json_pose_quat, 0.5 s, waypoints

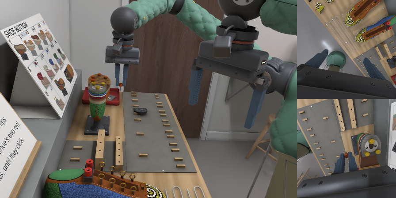R 612 -564 199, 1 1 -100, 75 -66 0, 13. L 769 -116 318, 0 0 -100, 0 -100 0, 110. Camera 1215 81 524, -70 -59 -40, -67 73 10
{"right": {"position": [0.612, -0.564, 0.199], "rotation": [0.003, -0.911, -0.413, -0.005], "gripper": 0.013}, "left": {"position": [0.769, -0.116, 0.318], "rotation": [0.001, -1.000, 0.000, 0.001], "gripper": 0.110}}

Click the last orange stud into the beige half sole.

{"right": {"position": [0.582, -0.674, 0.213], "rotation": [0.001, -0.911, -0.413, 0.000], "gripper": 0.000}}
